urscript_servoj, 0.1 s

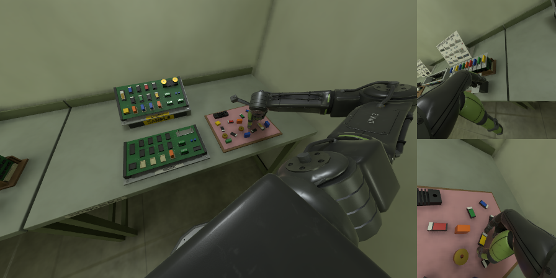R joints 38 92 -59 113 44 -72 100, 372 -532 20, -1 1 -100, 45 -89 -1, 22, tips 15 21 124, 15 71 125, 6 43 74, -10 41 66, -21 40 59. L joints 66 74 -33 116 71 -98 42, 437 379 263, -1 0 -100, -98 -20 1, 96, tips 15 12 123, 21 -106 124, 4 -106 125, -13 -107 122, -28 -104 102. Torso joints 373. Base. Head -36 51. Camera 82 -46 525, 51 -38 -77, -59 -80 0
servoj([0.6561, 1.6024, -1.0282, 1.9758, 0.7711, -1.2538, 1.7366]) # right
rq_move(197) # right
set_thumb([0.015, 0.021, 0.124]) # right
set_index([0.015, 0.071, 0.125]) # right
set_middle([0.006, 0.043, 0.074]) # right
set_ring([-0.010, 0.041, 0.066]) # right
set_little([-0.021, 0.040, 0.059]) # right
servoj([1.1554, 1.2833, -0.5723, 2.0192, 1.2365, -1.7157, 0.7418]) # left
rq_move(0) # left
set_thumb([0.015, 0.012, 0.123]) # left
set_index([0.021, -0.106, 0.124]) # left
set_middle([0.004, -0.106, 0.125]) # left
set_ring([-0.013, -0.107, 0.122]) # left
set_little([-0.028, -0.104, 0.102]) # left
set_torso([0.373])
set_base([0.000, 0.000, 0.0000])
set_head([-0.6369, 0.8841])

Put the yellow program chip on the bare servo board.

servoj([0.6437, 1.5917, -1.0379, 1.9663, 0.7524, -1.2407, 1.7507]) # right
rq_move(211) # right
set_thumb([0.015, 0.025, 0.124]) # right
set_index([0.015, 0.068, 0.125]) # right
set_ring([-0.010, 0.040, 0.066]) # right
set_little([-0.022, 0.040, 0.058]) # right
servoj([1.1562, 1.2820, -0.5728, 2.0189, 1.2357, -1.7169, 0.7419]) # left
set_base([0.000, 0.000, -0.0001])
